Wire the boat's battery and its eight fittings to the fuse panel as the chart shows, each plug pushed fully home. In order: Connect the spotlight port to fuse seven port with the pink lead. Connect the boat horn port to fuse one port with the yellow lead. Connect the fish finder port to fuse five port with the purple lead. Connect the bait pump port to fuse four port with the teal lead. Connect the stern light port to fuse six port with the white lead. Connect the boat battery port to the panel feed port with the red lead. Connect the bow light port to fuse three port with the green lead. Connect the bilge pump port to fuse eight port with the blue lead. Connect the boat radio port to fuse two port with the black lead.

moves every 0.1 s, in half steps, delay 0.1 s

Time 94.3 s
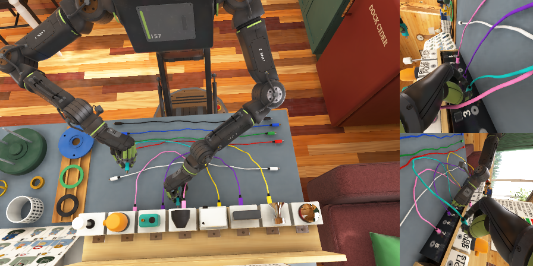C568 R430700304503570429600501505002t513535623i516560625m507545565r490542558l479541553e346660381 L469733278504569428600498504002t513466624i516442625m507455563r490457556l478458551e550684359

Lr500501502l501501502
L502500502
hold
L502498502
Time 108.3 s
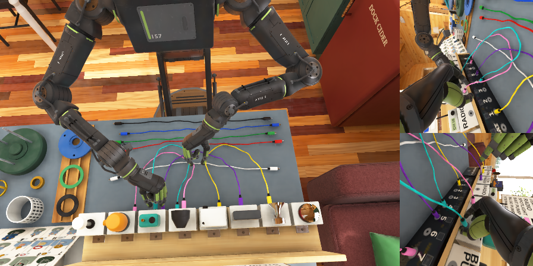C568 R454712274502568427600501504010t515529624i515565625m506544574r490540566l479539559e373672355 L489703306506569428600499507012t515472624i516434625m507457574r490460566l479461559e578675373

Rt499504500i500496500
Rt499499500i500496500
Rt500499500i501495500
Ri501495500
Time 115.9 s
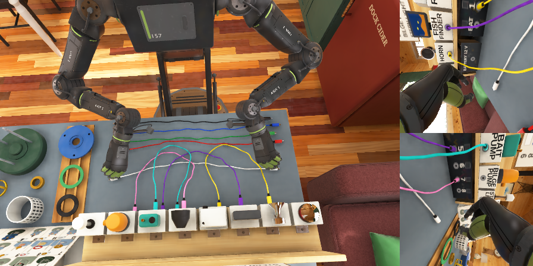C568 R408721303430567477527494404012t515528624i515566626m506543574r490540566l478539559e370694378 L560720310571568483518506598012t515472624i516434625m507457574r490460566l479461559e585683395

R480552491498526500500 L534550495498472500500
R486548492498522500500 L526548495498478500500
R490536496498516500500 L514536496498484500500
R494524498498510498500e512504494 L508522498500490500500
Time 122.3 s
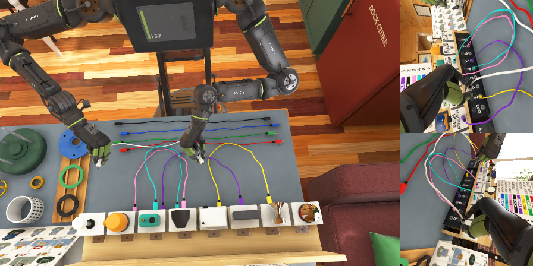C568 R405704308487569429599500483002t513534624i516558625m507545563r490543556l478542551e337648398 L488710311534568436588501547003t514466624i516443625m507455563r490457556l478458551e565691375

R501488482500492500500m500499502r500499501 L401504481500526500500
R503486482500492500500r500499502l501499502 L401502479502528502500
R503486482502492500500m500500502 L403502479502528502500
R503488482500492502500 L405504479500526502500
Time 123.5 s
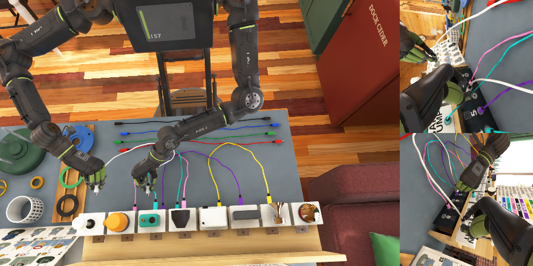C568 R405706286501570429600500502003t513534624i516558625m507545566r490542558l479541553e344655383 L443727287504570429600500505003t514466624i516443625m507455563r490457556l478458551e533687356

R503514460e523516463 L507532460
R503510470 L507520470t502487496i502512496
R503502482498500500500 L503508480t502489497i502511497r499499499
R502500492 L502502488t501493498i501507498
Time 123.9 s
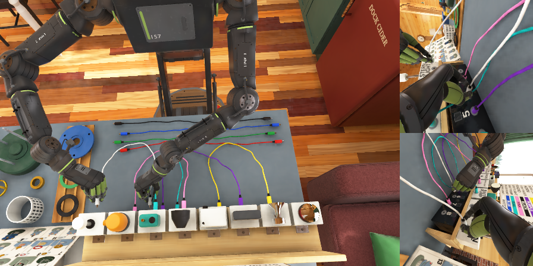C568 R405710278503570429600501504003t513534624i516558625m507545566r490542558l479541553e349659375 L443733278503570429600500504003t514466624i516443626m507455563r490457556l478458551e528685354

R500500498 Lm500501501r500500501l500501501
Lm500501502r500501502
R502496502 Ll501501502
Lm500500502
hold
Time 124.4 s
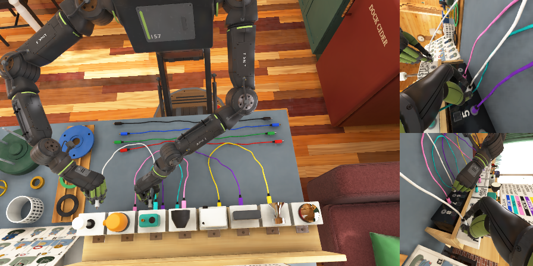C568 R405710277503570428600501504003t513534624i516558625m507545566r490542558l479541553e349660374 L443734277503570428600500504003t514467624i516443626m507456564r490458558l478459553e527684353

hold
R504496502 L504498502500502500500
hold
hold
hold
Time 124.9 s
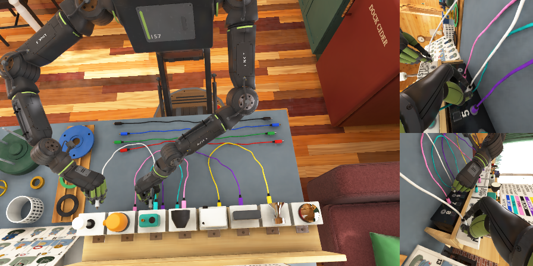C568 R405710277503570428600501504003t513534624i516558625m507545566r490542558l479541553e349660374 L444734277502570429600500503003t514467624i516443626m507456565r490458558l479459553e528683353

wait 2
R506498496502504500500t501511497i502490497 L498500496t502488497i502511496
R510500490504506502500t501514496i502487495m500500499r500500499l500500499 L494504490t502485496i502514495m500500499r500500499l500500499
R510500488504504502500m500500498r500501498l500501499 L494502490m500500498l500499499
R508500490t502513496 L498500490498500502500r500499498
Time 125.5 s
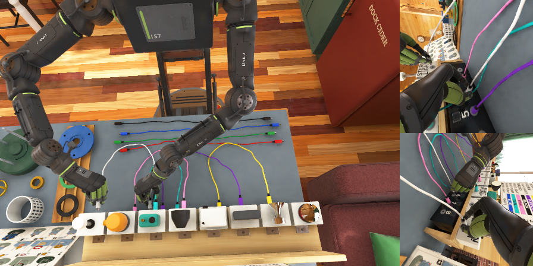C568 R406710275501571429600501502002t512535624i516558625m507545565r490542558l479541553e350660373 L443735276502570429600500503002t514467625i516443626m507456565r490458558l478459553e526683353

R508500492i502487496m500500498l500501499 L498500492l500499499
R506500494 L498500494
R502498496 L500498494
R500496496 L504496496t502484494i503516494m500499499
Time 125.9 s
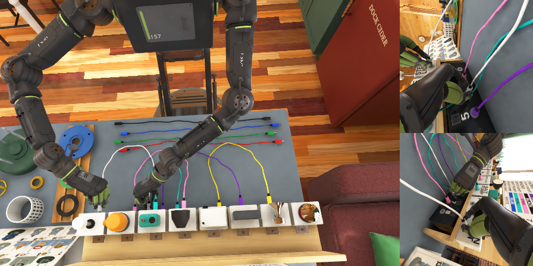C568 R407711273500571430600502502002t512534624i516558625m507545563r490543557l478542551e352661370 L442735274502569428600501503002t515466625i516443626m507456564r490457556l478458551e524682352

R502496496t503517495i503485494r500500499 Lt502481493i503518493
Rt503519493i503482492 Lt502478492i504521491
R502496498t503522492i503479491 L504500498t503476491i505523490
Rt503525491i504477490 Lt503473489i505526488
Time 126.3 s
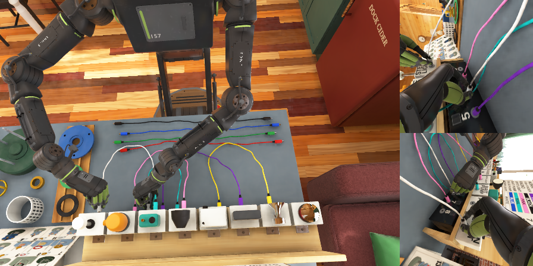C568 R407711273500571430600501502002t513534624i516557625m507545563r490543556l478542551e352661370 L442735273502569428600501503002t515466624i516443626m507455563r490457556l478458551e523681352

Rt504527489i502475488 L504498498t503471487i505528486
Rt506528488i496477488
Rt510527489 Li505528486
hold
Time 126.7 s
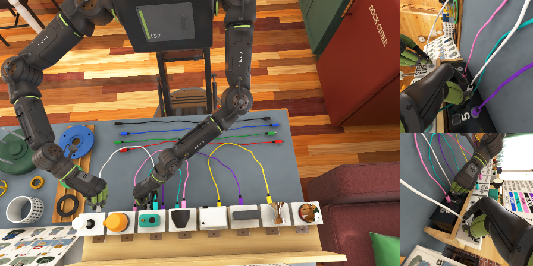C568 R407711273500572430600502501000t508535624i517555625m507545563r490543556l478542551e352661370 L442735273502569428600500503001t515465624i517444626m507455563r490457556l478458551e523681352

Rt512529488i504477488
hold
hold
hold
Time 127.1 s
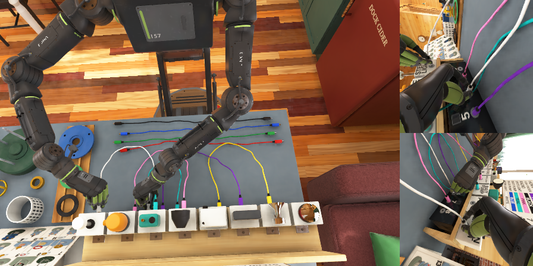C568 R407711273500572430600502501001t511534624i517555625m507545563r490543556l478542551e352661370 L442735273502569428600501503001t515465624i517443626m507455563r490457556l478458551e523681352

hold
R506498498
hold
R508498498
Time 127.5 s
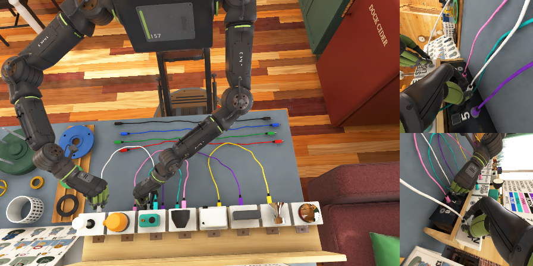C568 R407711273500571430600502502001t512534624i517556625m507545563r490543556l478542551e353661370 L442735273502569428600501503001t515465624i517443626m507455563r490457556l478458551e523681352

R508498498
R506498498
R506498498
hold
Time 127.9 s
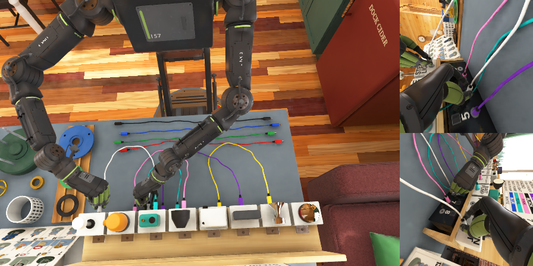C568 R408711273500571430600502501002t514534625i517556625m507545563r490543556l478542551e353661370 L442735273502569428600501503001t515465624i517443626m507455563r490457556l478458551e523681352

hold
hold
hold
R500498498t505532485i504474487 L504498498t504469486i505530484
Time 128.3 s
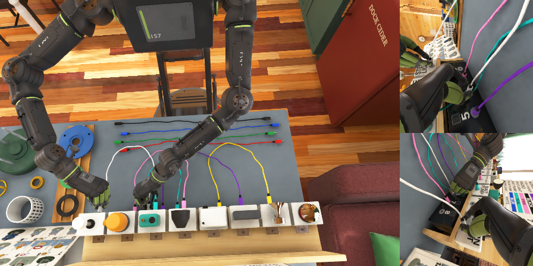C568 R408711272500571430600502501002t515534625i517556625m507545563r490543556l478542551e353661369 L442735273502569428600501503001t515465624i517443626m507455563r490457556l478458551e523681352

Rt505533485 L504498496
R498496496
R496496494t505532485i505473486 L506498494
R496496492 L506498492
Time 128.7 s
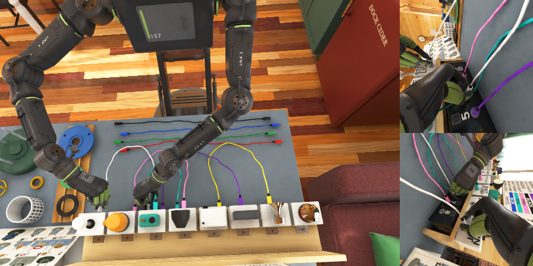C568 R408711272500571430600501502001t515534624i517557625m507545563r490543556l478542551e353661369 L442735273502569428600501503001t515465624i517443626m507455563r490457556l478458551e523681352

R496496488 L506498488
R496496486 L508498486
R495494484 L509498484
R495496482t503530486 L511500482
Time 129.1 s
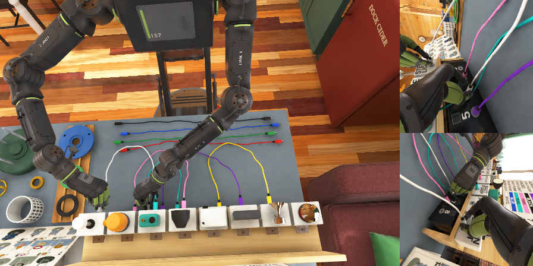C568 R408711272501572430600501502001t516535624i516557625m507545563r490543556l478542551e354662369 L442735272501570428600501503001t515465624i517443626m507455563r490457556l478458551e522680351

R495496480 L511500480
R495498480 L513502478
R495498478t500529487i506471486 L513502476
hold
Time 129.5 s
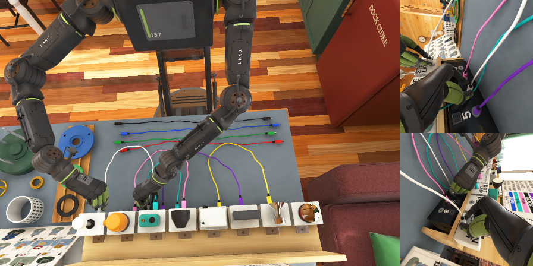C568 R408710271501572430600501502000t518536624i516558625m507545563r490543556l478542551e355662368 L442734272501570428600501502001t516465624i517444626m507455563r490457556l478458551e522679350

Rt500529487i506471485
hold
hold
hold
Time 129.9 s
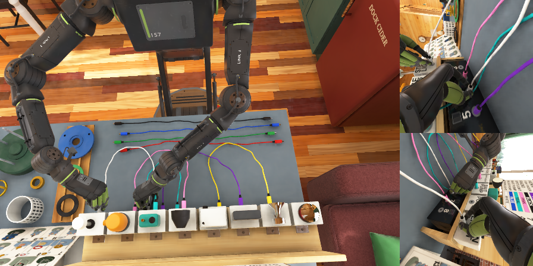C568 R408710271501572431600501502000t519536624i516558625m507545563r490543556l478542551e355662367 L442735271501570428600501502001t516465624i517444626m507455563r490457556l478458551e521679350

R495500482
R493500482
R491498482
R489498482
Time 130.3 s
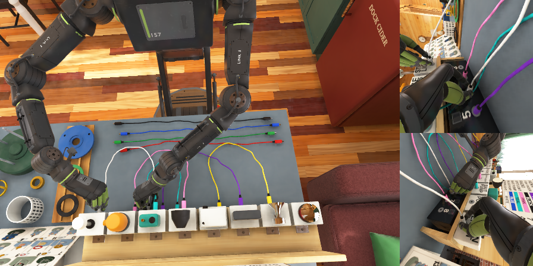C568 R407710270501572431600501503000t520537624i516558625m507545563r490543556l478542551e355662367 L442735271501570428600501502001t516465624i517443626m507455563r490457556l478458551e521679350

hold
R491500484
hold
hold
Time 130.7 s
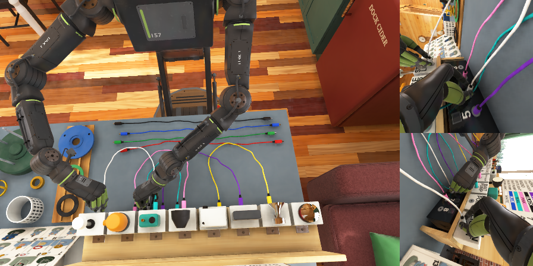C568 R407710270501572430600501503000t520537624i516559625m507545563r490543556l478542551e355662367 L442735271501570428600501502001t517465624i517443626m507455563r490457556l478458551e521679350

hold
hold
R496498492 L508500490
R498498496 L504498496
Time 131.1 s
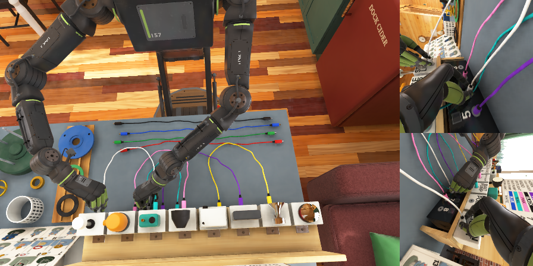C568 R407710270501572430600501503000t519537624i516559625m507545563r490543556l478542551e355662367 L442735271501570428600501502001t517465624i517444626m507455563r490457556l478458551e521679350

R500498498 L502498500
R502498500t500522491i505476490 L502496502
Rt500508498i502492498 Lt501477491i503521490m499500502r500501501l501501501
Rt500499500i500501500 Lt500493497i500504497m499502507r500502506l501501503
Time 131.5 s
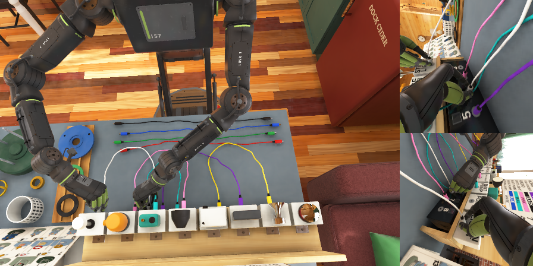C568 R407710270500571430600501502000t519536624i516559625m507545563r490543556l478542551e354662368 L442735271502570428600501503001t516465624i517444626m507455563r490457556l478458551e522680351

Rt500498500i500503500 Lt499505500i498492500m500501507l501503506
Rt500496500i499505500 Lt499507500i498491500m500501508r500501504l501502507
Rt497493500i499506500m500499505r500498503l501498502 L500496502t499507500i498491500m500500505r500500502
Ri499506500m500499504r500498506l500499503 Lt499506500i499496500r500500502l500500502
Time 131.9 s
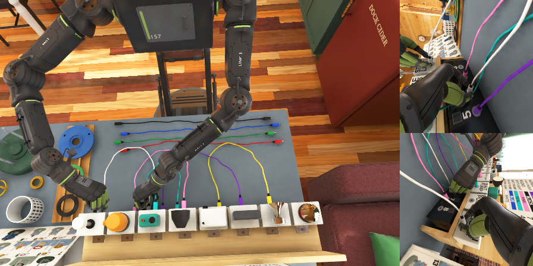C568 R407710269500571430600501502006t519533624i516562625m507545563r490543556l478542551e354662368 L442735271502569428600501503009t515470624i516436625m506456572r490459562l479461558e522680351

Rt496496500i499506500m500499508r500500505l501498505 Lm500500502r500500502l500500501
Rt498499500r500500503l500499504 Lt500501500r500500502
Ri500501500m499501504r500500502 Lt500498500i500501500
Ri500498500m499500502r500500502l500500502 Lr500501501
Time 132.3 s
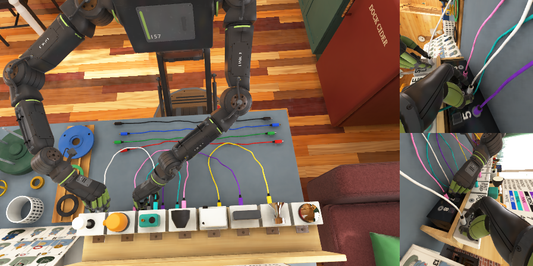C568 R407710269500571430600501502013t516528624i515569625m507543571r490541562l478539556e354662368 L442735271502569428600501503014t515474624i515434625m506456574r490459565l479461559e522680351

Rm500500502r500500502 Lr500501501
Rm500500502r500500502l501500502
Ri500498500m500501502
R502494506r500499501 L502496506
R502492510m500500501r500499501l500500501 L502492512
R501488518500502500500 L501486518
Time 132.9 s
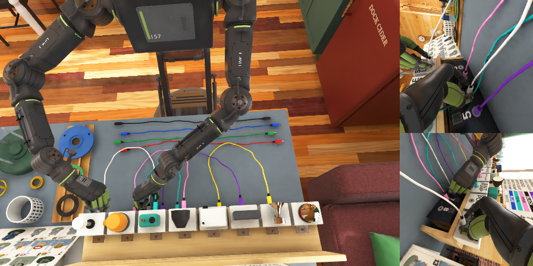C568 R407710270500571430600501502012t516528624i515566626m506544574r490541565l479539559e354661368 L442735271502569428600500503012t515472624i515434625m506456574r490460566l479461560e522680351

R501484526500504500500 L501478526500498500500
R497478538500512500500 L505466538500494500500
R496472550500518500500 L504456550500490500500
R496468560498524500500 L506444558498486500500
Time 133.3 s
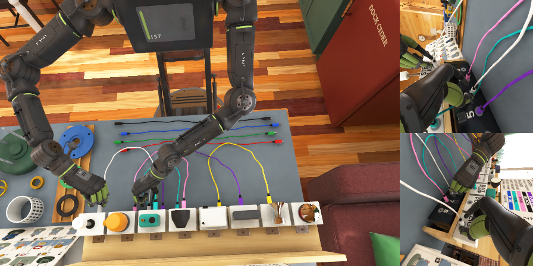C568 R406707275497571430600501497012t516528624i515566626m506543574r490540566l479539560e350658373 L442730277503570428600501505012t515472624i515434625m506456575r490460566l479461560e527683353

R494470566498530500500 L508436562498482500500
R494470570498532498500 L514434564498480500500
R496470568498534498500 L522438567500478500500
R498476562498534500500 L538450563500474500500e518512513
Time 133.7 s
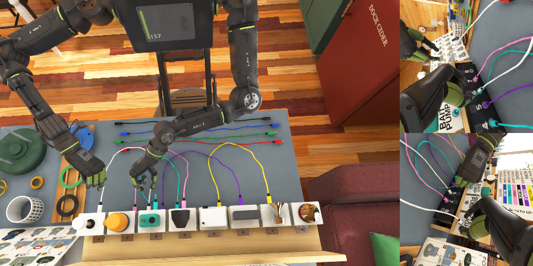C568 R404700289483570431597501476012t516528624i515566626m506543574r490540566l479539560e343652384 L444717290512569428598501517012t515472624i515434625m506456575r490460566l479461560e532688357

R502482558498532500500 L554458560498472500500
R506488552498530500500 L574472554498470500500
R508494546498528500500 L588480553500468500500
R509498540498528500500 L596486551500466500500
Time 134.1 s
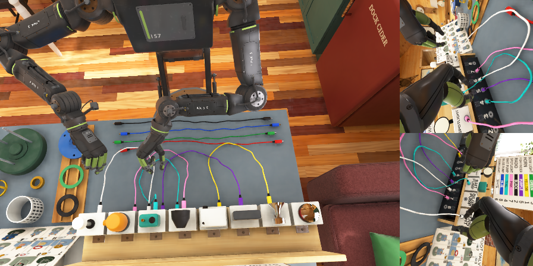C568 R403697302467569436589500454012t516528624i515566626m506543574r490540566l479539560e340652390 L456708303526568432593502537012t515472624i515434625m506456575r490460566l479461560e538692361

R511500534500528500500 L598488549498464498500
R511500524500526500500 L601492545498464498500
R511504518498526500500 L601494543500466500500
R509510516498526500500 L603500539500466500500e551504536
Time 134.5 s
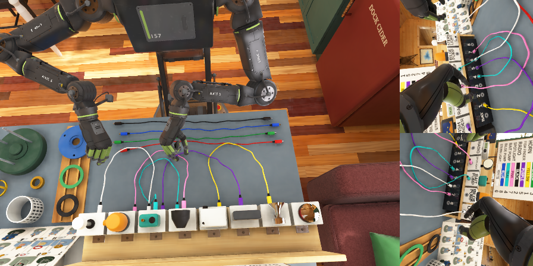C568 R405697309455569443578499437012t516528624i515566626m506543574r490540566l479539560e342656388 L478706314542568440580503559012t515472624i515434625m506456575r490460566l479461560e548696369

R510518514498524500500 L605508533500466498500e555500536
R509524516498522500500 L607514528500466498500e557500544
R509530522498522500500 L607520525500466500500e558498548
R509532526498524500500 L607522524500466500500e560492550
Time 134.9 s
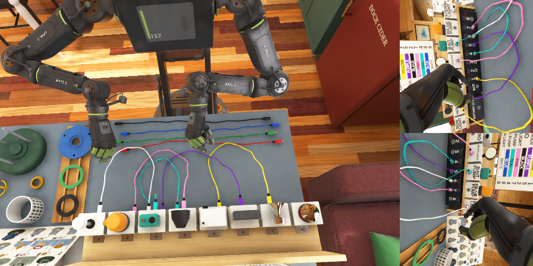C568 R406701313445568451564497424012t516528624i515566626m506543574r490540566l479539560e346664383 L501707322555568452563504578012t515472624i515434625m506456575r490460566l479461560e560697379

R509534530500524500500 L607520524498466500500e558486552
R511534534500524502500 L607520524498466500500e556480552
R511536536498524502500 L607520522500466500500e554476550
R509536536498524500500 L607520522500466500500e552472550
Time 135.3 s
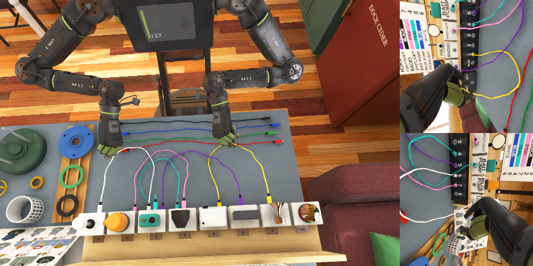C568 R407708319438568461550496413012t516528624i515566626m506543574r490540566l479539560e352674380 L525712327565568466541506591012t515472624i515434625m506456575r490460566l479461560e574694390

R509536532498524500500 L605520523498466500500e548468548
R509538528498526500500 L601524521498468498500e545466545
R507542526500526500500 L595530519500470498500e539466539
R507550520500526500500 L583540517500474500500
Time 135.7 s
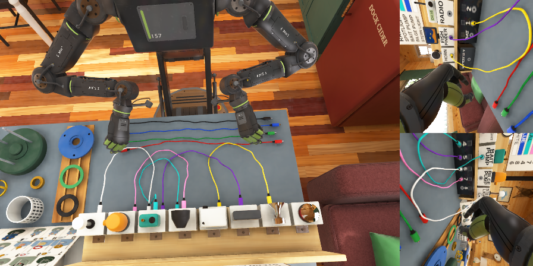C568 R409717327432568472533495406012t516528624i515566626m506543574r490540566l479539560e360684379 L548717333571568483517506598012t515472624i515434625m506456575r490460566l479461560e585687401

R506556514498526500500 L572548512498478500500
R504556508498524500500 L556550510498484500500
R504550504498522500500 L540546507500488500500
R502536502500516500500 L524536505500492500500
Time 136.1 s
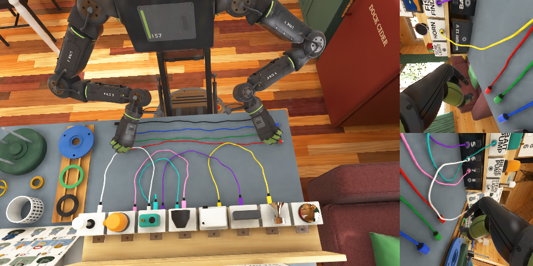C568 R410729330428567486514494401012t516528624i515566626m506543574r490540566l479539560e368693380 L565727336573568495500507600012t515472624i515434625m506456575r490460566l479461560e590682408

R500524502500510500500 L514524502500496500500
R500512502 L506510502500498500500
hold
hold
